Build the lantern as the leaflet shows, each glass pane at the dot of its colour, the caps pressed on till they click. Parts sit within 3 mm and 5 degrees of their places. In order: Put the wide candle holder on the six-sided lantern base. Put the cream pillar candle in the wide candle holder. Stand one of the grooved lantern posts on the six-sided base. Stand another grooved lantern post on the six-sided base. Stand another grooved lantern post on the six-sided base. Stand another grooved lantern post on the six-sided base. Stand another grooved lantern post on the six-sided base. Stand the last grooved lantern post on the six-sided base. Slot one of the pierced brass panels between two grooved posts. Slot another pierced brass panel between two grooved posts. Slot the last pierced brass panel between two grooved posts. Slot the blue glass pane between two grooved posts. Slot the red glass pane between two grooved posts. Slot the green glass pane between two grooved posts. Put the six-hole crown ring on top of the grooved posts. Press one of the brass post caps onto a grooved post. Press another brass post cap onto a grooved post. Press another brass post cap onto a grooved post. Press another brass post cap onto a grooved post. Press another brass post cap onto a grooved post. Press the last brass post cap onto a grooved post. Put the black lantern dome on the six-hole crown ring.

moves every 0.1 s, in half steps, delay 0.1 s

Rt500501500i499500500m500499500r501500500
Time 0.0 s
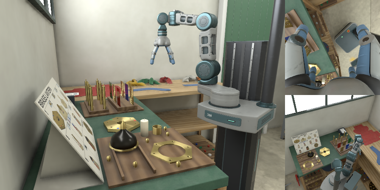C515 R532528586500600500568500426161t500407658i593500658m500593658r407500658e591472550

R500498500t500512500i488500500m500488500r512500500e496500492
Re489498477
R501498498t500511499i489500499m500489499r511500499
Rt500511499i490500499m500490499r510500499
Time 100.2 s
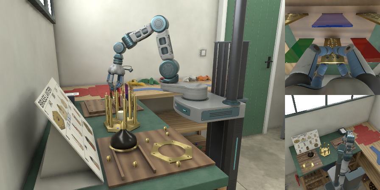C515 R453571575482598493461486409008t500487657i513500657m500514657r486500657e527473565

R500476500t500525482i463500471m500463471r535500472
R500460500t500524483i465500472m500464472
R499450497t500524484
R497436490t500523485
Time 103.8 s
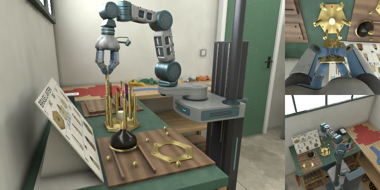C515 R459532484492600495461492408002t500489656i511500656m500511656r489500656e524473526

hold
hold
hold
R498500499
Ri465499472m501465472r533499473
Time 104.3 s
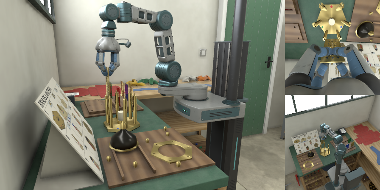C515 R459533483492600495461492408002t500489656i511500656m500511656r489500656e524473526

Ri465499472m501465472r533499473
R498498499i465499472m501465472r533499474
Ri465499472m501465472r533499474
Ri465499472m501465472r533499474
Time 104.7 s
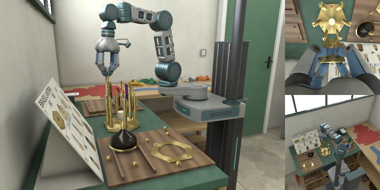C515 R458533483492600495461492408002t500489656i511500656m500511656r489500656e524473526

Ri465499472m501465472r533499474
R502500501498502499500i465499472m501465472r533499474
R502504501i465499472m502465472r533499474
R501506503i465499472m502465472r533499474
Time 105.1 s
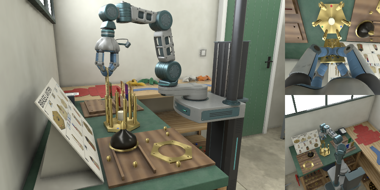C515 R458533483493600494461492408002t500489656i511500656m500511656r489500656e524473526

R500508500i465499472m502465472r533499474
R500510500i465499472m502465472r533499474
R500508500i465499472m502465472r533499474
Ri465499472m502465472r533499474
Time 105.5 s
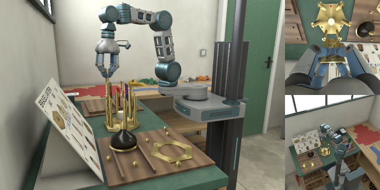C515 R458535483493600494460492409002t500489656i511500656m500511656r489500656e524473526

Rt501522485i465499472m502465472r533499474
Rt501522485i465499472m502465472r533499474
Ri465499472m502465472r533499474
R500508500i465499472m502465472r533499474
R500520500i465499472m502465472r533499474
R502538501i465499472m502465472r533499474
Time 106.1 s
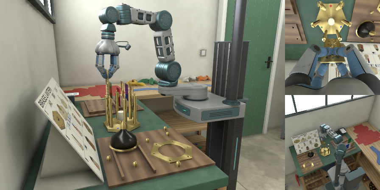C515 R458537483493600494460492409002t500489656i511500656m500511656r489500656e523473526

R502554501i465499472m502465472r533499474
R500566500499500502500t501522486i465499472m502465472r533499474
R500568500t501522486i465499472m502465472r533499474
R500568500t501522485i465499472m502465472r533499474
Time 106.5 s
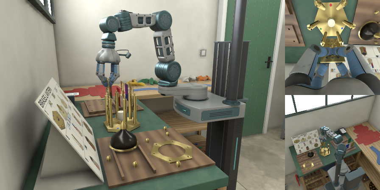C515 R458547483493600494460492409002t500489656i511500656m500511656r489500656e523473526

R500568500t501522485i465499472m502465472r533499474
R500562500t501522485i465499472m502465472r533499474
R500550500t501522486i465499472m502465473r533499474
R501534503t501522486i465499472m502465473r533498474
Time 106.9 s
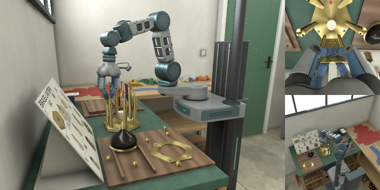C515 R458563483492600494460492409002t500489656i511500656m500511656r489500656e520474524

R501522503t501522485i465499471m502465472r533498474
R500516500t501522485i465498471m502465472r533498474
R500514500t501522485i465498471m502465472r533498474
R500510500t501522485i465498471m502465472r533498474
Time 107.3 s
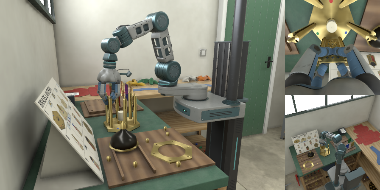C515 R458568483492600494460491409002t500489656i511500656m500511656r489500656e519474524

Rt501522485i465498471m502465472r533498474
Ri465498471m502465472r533498474
Ri464498471m502465472r533498474
R500500500i464498471m502465472r533498474
Ri464498471m502465472r533498474
Ri464498471m502465472r533498474
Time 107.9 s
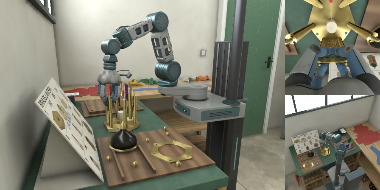C515 R459569483492599494461491409004t500489656i512500656m500512656r488500656e518474524

Ri464498471m502465472r533498474
Ri464498471m502465472r533498474
Ri464498471m502465472r533498474
Ri464498471m502465472r533498474
Ri464498471m502465472r533498474
Ri464498471m502465472r533498474
Rt500513492i477500485m500478485r521500486
Rt500502499i496500498m500496498r503500498
Rt500498500i502500500m500502500r498500500
Rt500496500i504500500m500504500r496500500
Rt500494500i506500500m500506500r495500500
Rt500493501i507500501m500507501r493500501
Ri506500501r494500501
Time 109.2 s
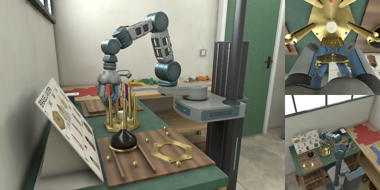C515 R458569483492599494460491409014t500483656i516500656m500516657r483500656e518474524

Ri503500501r497500501
hold
hold
R500488500
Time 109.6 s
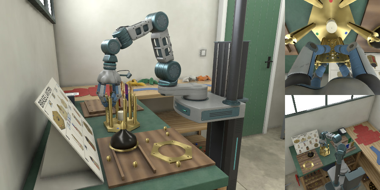C515 R458569483492599494460491409022t500480657i521500658m500520657r479500657e518474524

R500474500
R500456500
R499444502t500498500i502500500m500502500r498500500
R499440508
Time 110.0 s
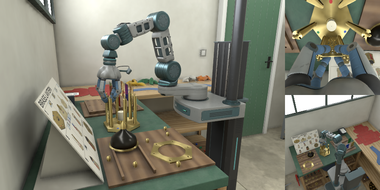C515 R458562483492599494460491409022t500480657i521500658m500520657r479500657e520474525

R502442518
R501448539502500501500
R502454560
R503464584504500501500
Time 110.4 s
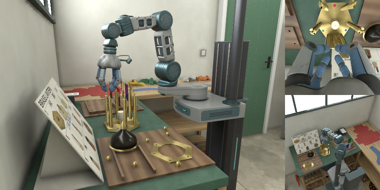C515 R459550489491599494461491408026t500478657i522500658m500522658r477500657e524472529

R504474599
R504482603504502501500
R504488605505502504500
R505494608505500504500
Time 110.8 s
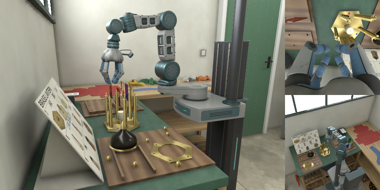C515 R460545510490599496460492409026t500478657i523500658m500522658r477500657e531471539

R505500608506500502500
R503506607506500502500
R504510605506500502500
R505512608506500502500
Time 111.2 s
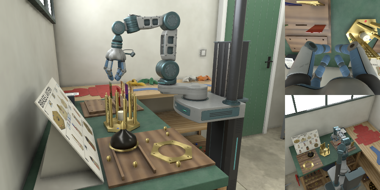C515 R461546536487599500461495408026t500478657i523500658m500522658r477500657e539471549

R505512608508498503500
R503512607508498503500
R504512605506500500500
R504512605506500500500
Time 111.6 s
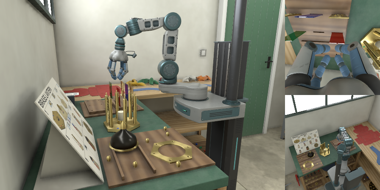C515 R462548559486599504462498408026t500478657i523500658m500522658r477500657e541471554

R504512605506500502500
R504512605506502502500
R503514607506502500500
R503516607506502500500
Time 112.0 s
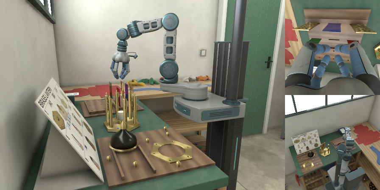C515 R462551578485599507461501408026t500478657i523500658m500522658r477500657e541471559

R503516602506502500500
R503514596506504500500
R502516585
R502516560504502501500
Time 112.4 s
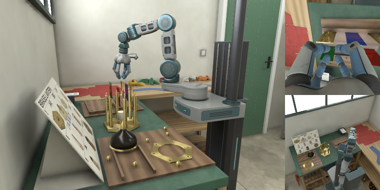C515 R463554600486598511460505409026t500478657i523500658m500522658r477500657e537472565

R503514535
R502508513
hold
hold
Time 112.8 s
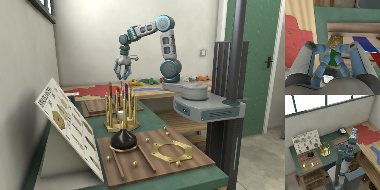C515 R463557607486598512459506409026t500478657i523500658m500522658r477500657e535472569

hold
hold
hold
R500512500
R500528500
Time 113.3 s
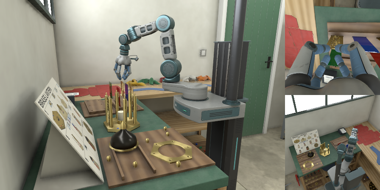C515 R463557607486598513459506409026t500478657i523500658m500522658r477500657e535472569

R500548500
R500560500t500504500i495500500m500495500r504500500
R500550500
R500534500t500504500i495500500m500495500r504500500
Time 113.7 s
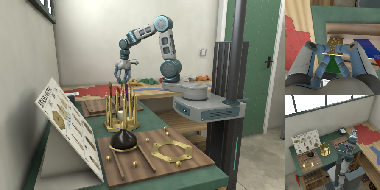C515 R463566607486598512459506409024t500479657i522500658m500522658r478500657e532473570

R501516498t500504500i494500500m500495500r505500500
R501506498t500504500i494500500m500495500
Rt500504500i494500500m500495500r505500500
R500500500t500504500i500500499m500495499r505500500
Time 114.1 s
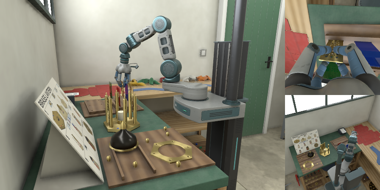C515 R463570607486598513459506409012t500484657i515500658m500515658r484500657e530473571

Rt500504500i501500499m500500499r505500500
Rt500503498i491500496m500492496r506500497
Rt500513492i474500486m500477486r521500487
R500488500t500521485i463500475m500465475r533500475
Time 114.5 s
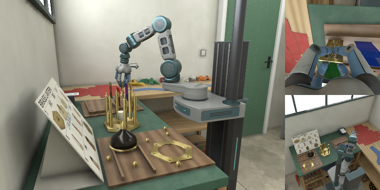C515 R463571607486598513459506409005t500488656i512500657m500512657r487500657e530473571

R500472500t500523484i462500470m500463471r536500471
R500454500
R498440499i463500471
R499422496
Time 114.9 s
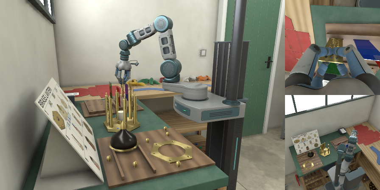C515 R463564607486598512459506409003t500489655i511500657m500511656r489500656e532473570

R501406492501498498500
R502396482501496498500
R502394469500492500500
R504404453500488500500e522498484
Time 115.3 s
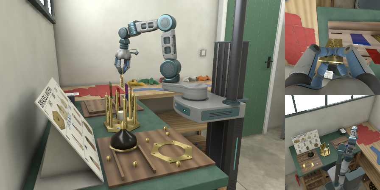C515 R463541603485598512462506408003t500489655i511500657m500511656r489500656e539471565

R507418437499484497500e517498481
R508436422499480497500
R509452408499476497500
R511468396499472497500
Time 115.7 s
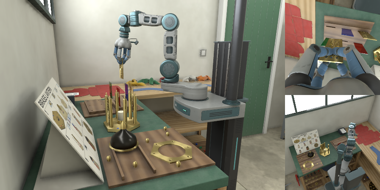C515 R465527587484598510475506403003t500489655i511500657m500511656r489500656e543471560

R513480390501470498500
R513494388501468498500
R514506386499466497500
R515510389499466497500
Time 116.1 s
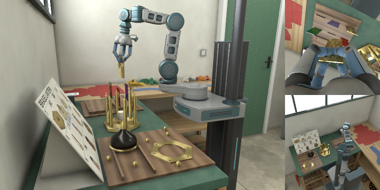C515 R467525566483598507495506400003t500489655i511500657m500511656r489500656e547472554

R515508389498464499500
R514504386498464499500
R513500388498464499500
R513496388498462499500e491502495
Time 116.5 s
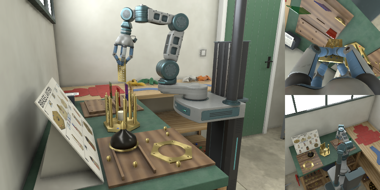C515 R470526543483598502521506402003t500489655i511500657m500511656r489500656e551473552

R514496386501462498500e486500493
R513496388500464500500e481498487
R513498390498466499500e481498483
R512500405498470499500e482498483
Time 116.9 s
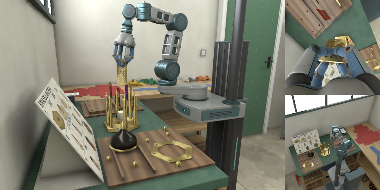C515 R473527516483599497549506413003t500489655i511500657m500511656r489500656e547473548

R510502423498474499500
R506506451498484499500
R503510478498492499500t500521486m501464471
hold
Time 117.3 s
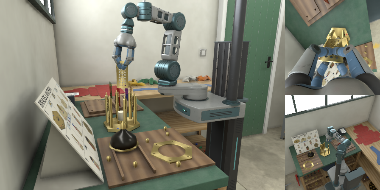C515 R475528504484599495560506420003t500489655i511500657m500511656r489500656e544472546

R502500501
hold
hold
hold
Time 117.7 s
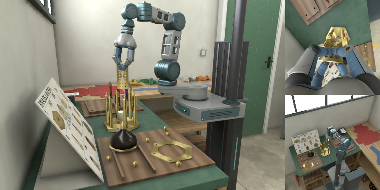C515 R475529504484599494560505421003t500489655i511500657m500511656r489500656e545472547

hold
R499504502
R497512503501500498500
R499518504
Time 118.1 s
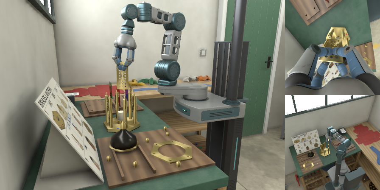C515 R475530504485599494561505421003t500489655i511500657m500511656r489500656e544472547

R499520502
R502512501
hold
hold
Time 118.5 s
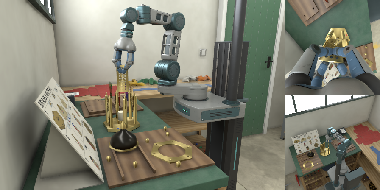C515 R475533504485599495560505420003t500489655i511500657m500511656r489500656e544472547

R500500500498500499500
R503502499
Rt500520487i463501471m501464471r535501471
Ri463501471m501464471r535501471
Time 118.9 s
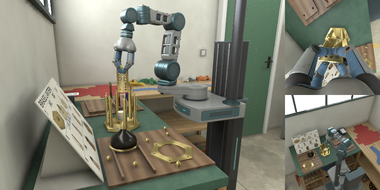C515 R475533504485599494560504420003t500489655i511500657m500511656r489500656e545472548

Ri463501471m501464471r535501471
Ri463501471m501464471r535501471
Ri463501471m501464471r535501471
R498500499i463501471m501464471r535501471
R498502499i463501471m501464471r535501471
R499506502i463501471m501464471r535501471
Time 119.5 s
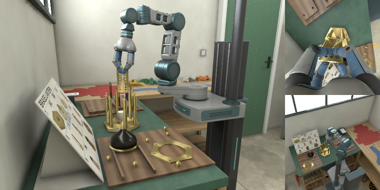C515 R475533504485599494560504420003t500489655i511500657m500511656r489500656e544472548

R500510500i463501471m501464471r535501471
R500510500i463501471m501464471r535501471
Ri463501471m502464471r535501471
Ri463501471m502464471r535501471
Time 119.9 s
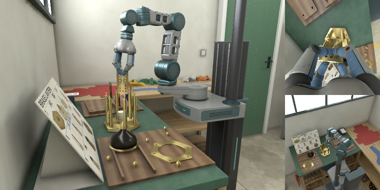C515 R475535504485599494561504420003t500489655i511500657m500511656r489500656e544472548

Ri463501471m502464471r535501471
Ri463501471m502464471r535501471
R500502500i463501471m502464471r535501471
R500512500i463501471m502464471r535501471
R500524500i463501471m502464471r535501471
R500542500i463501471m502464471r535501471
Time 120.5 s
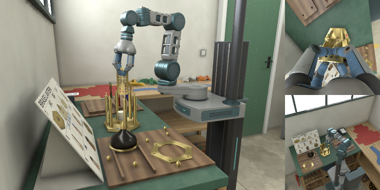C515 R475537504485599494560504420003t500489655i511500657m500511656r489500656e544472548

R502560501t501520487i463501471m502464471r535501471
R500568500t501520487i463501471m502464471r535501471
R500568500t501520487i463501471m502464471r535501471
R500568500500498500500t501520487i463501471m502463471r535501471
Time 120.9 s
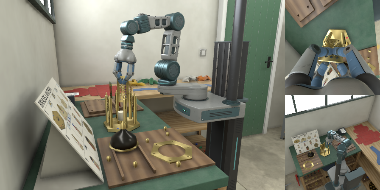C515 R474550504485599494560504420003t500489655i511500657m500511656r489500656e542472547

R502566501t501520487i463501471m502464471r535501471
R502556501500500500500t501520487i463501471m502464471r535501471
R502546501t501520487i463501471m502464471r535501471
R500532500t501520487i463501471m502464471r535501471
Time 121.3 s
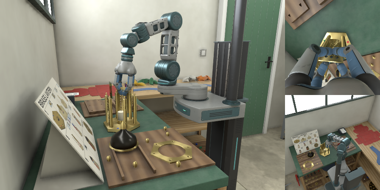C515 R475563504486599494561504421003t500489655i511500657m500511656r489500656e539471545

R500522500t501520487i463501471m502464471r535501471
R500514500t501520487i463501471m502464471r535501471
R502512501t501520487i463501471m502464471r535501471
R500508500t501520487i463501471m502464471r535501471
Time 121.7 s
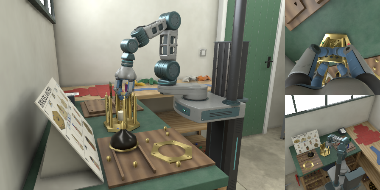C515 R475568504486599494561504421003t500489655i511500657m500511656r489500656e538471544

R500502500t501520487i463501471m502464471r535501471
Rt501520487i463501471m502464471r535501471
Rt501520487i463501471m502464471r535501471
R500500500t501520487i463501471m502464471r535501471
Rt501520487i463501471m502464471r535501471
Rt501520487i463501471m502464471r535501471
Rt501520487i463501471m502464471r535501471
Rt501520487i463501471m502464471r535501471
Ri463501471m502464471r535501471
Ri463501471m502464471r535501471
Rt501520488i463501471m502464471r535501471
Rt501519489i465501473m502465473r534501473
Rt500509495i482501489m501482489r518501489
Rt500499500i501500500m500501500r499500500
Rt500497500i503500500m500503500r497500500
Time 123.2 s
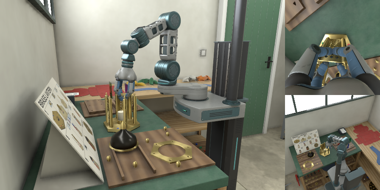C515 R475569504486599494561504421004t500489656i511500657m500511657r488500656e537471544

Rt500495500i505500500m500504500r496500500
Rm500504499r496500499
hold
Rt500501500m500501500r499500500
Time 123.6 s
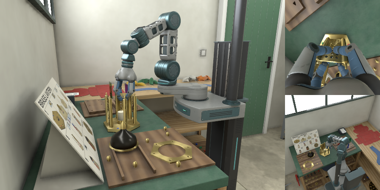C515 R475569504486599494561504421013t500484656i516500657m500516656r484500656e537471544

Rt500498501i503500500m500503501r498500501
R500492500t500497501i503500500m500503501r497500501
R500482500t500496501i503500500m500503501r497500501
R500466500
R500452500t500498500i502500500m500502500r498500500
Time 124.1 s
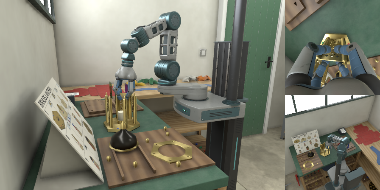C515 R475566504486599494561504421020t500481657i519500657m500519657r481500657e539471545

R499448502500502500500t500497500i503500500m500503500r497500500
R501454509499504497500
R501454522498512495500
R504444537496520492500
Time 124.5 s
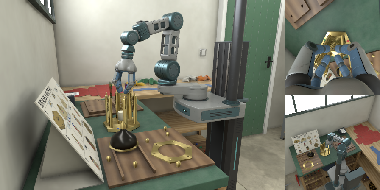C515 R475557505486599494560503420025t500478657i522500657m500522657r478500657e542472547

R506440551496528492500
R506446557495532490500
R506464561493534489500
R506482563495534490500
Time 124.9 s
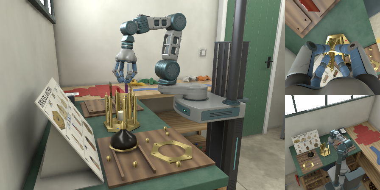C515 R476545514490599493544498410026t500477657i523500657m500522657r478500657e547472551

R507498564495536490500
R509512560493536489500
R509518560493534489500
R507520560495534490500
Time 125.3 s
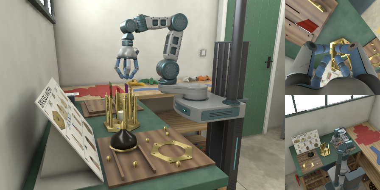C515 R478544528495599490519491402026t500477657i523500657m500522657r478500657e550473554

R507520560495534490500
R507520560494534492500
R506520561494534492500
R508522562494534492500
